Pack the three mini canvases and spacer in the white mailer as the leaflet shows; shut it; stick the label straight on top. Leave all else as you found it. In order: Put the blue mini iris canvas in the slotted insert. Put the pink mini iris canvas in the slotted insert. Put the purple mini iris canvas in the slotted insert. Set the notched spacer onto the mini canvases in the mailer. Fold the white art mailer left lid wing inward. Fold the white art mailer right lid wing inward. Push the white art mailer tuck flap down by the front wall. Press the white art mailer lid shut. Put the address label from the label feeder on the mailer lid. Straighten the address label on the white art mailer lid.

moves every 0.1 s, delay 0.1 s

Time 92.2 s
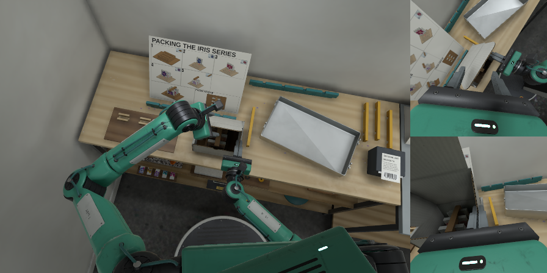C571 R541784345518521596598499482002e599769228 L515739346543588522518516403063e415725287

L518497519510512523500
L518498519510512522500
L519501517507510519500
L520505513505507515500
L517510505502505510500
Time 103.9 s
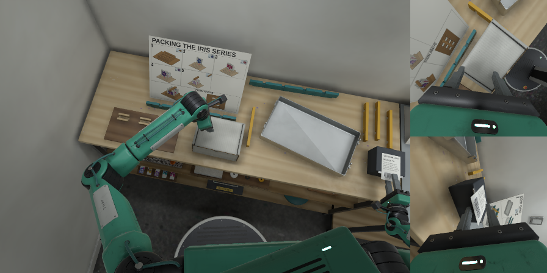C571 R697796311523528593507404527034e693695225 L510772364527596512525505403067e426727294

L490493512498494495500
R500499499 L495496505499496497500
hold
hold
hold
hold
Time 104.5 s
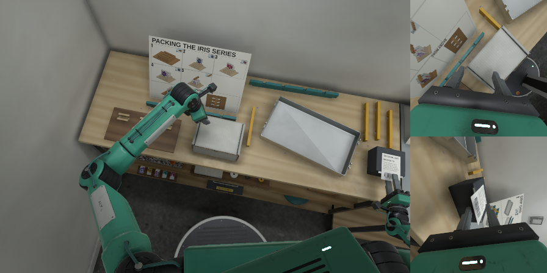C571 R698796311523528593507404527034e693695225 L506770369532594511533500406067e425726294

L499499499
hold
L498499500
hold
L499499499
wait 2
R499499499500500499466 L499500499500500500460
L499500499500500500460
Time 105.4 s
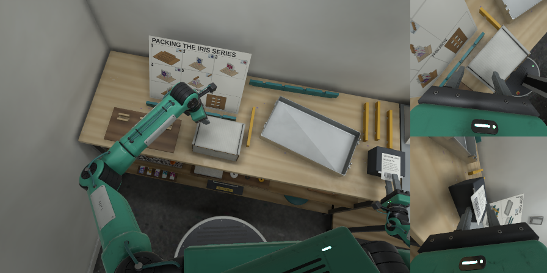C571 R698796311523528593507404527034e693695225 L506770369532594511533500406065e425726294

L499499499500500500460
L499499499500500500467
R499500499
hold
hold
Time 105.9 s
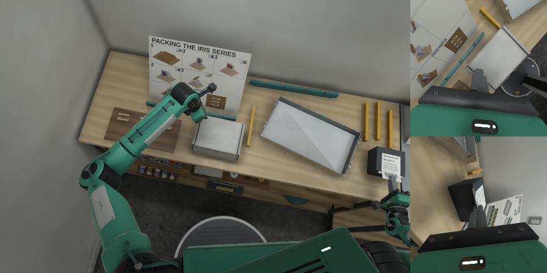C571 R698795311523527594506404526000e693695225 L506770369532594511533500406000e425726294

hold
R499499499
R499496498
R499490498
R498483497
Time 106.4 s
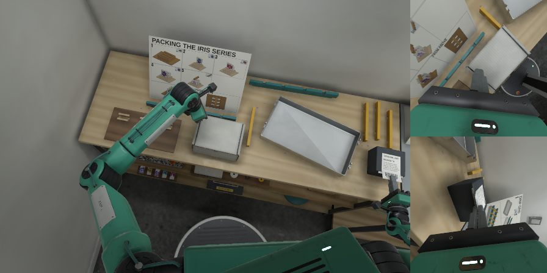C571 R698795311523528593506404527000e694694225 L506770369532594511533500406000e425726294

R497478493
R496475488
R494474483
R491473479
R484476484501500500500
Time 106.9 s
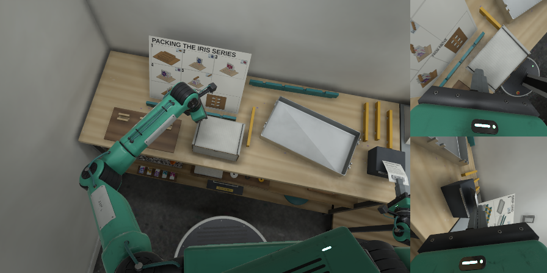C571 R696782305523528593506404527000e697679234 L506770369532594511533500406000e425726294

R475481497
R467486511
R461490522502499500500
R457493527
R456494528502499499500
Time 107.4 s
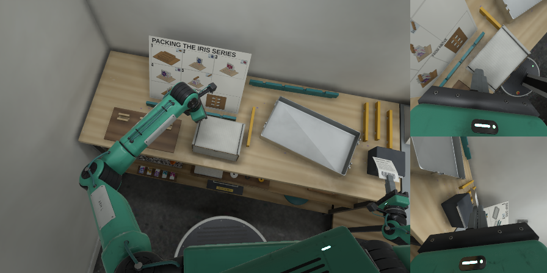C571 R679775310522526594506404526000e697673239 L506770369532594511533500406000e425726294

R456493528
R456493528501499500500
R455494526501499500500
R453496521501499500500
R450497516
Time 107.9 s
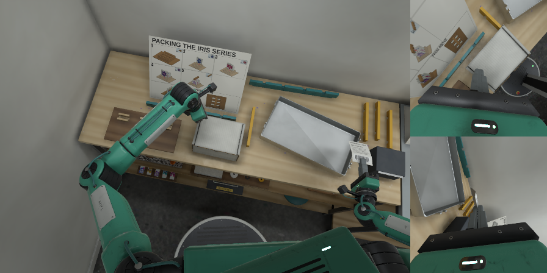C571 R655772324522524594505403524000e694693228 L506770369532594511533500406000e425726294

R449498511
R449499509
R448500509
R448500508e471548505
R449499508501499500500e469544508
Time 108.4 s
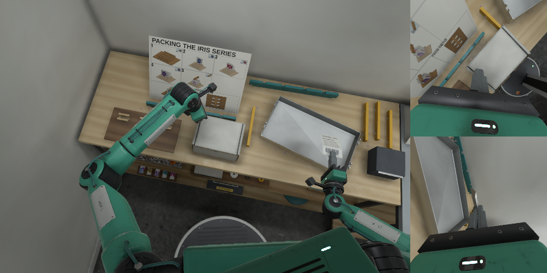C571 R626772331522525594506403524000e682721223 L506770369532594511533500406000e425726294

R449499508e465543509
R449500508e463541511
R449500508500500500500e460539513
R449500508e458536514
R449500508e457533515
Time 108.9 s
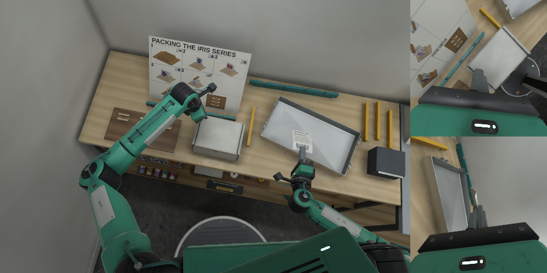C571 R598773335522524595505403524000e662745228 L506770369532594511533500406000e425726294

R449500508e456529516
R449500508e455526516
R449500508e454522517
R449500508e454519517
R450500508e453516517
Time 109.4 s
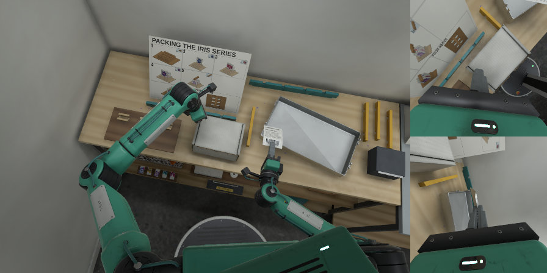C571 R569773340522524595505403524000e637761235 L506770369532594511533500406000e425726294

R450500508e454513517
R449500508
R450500509
R450500509
R452499508
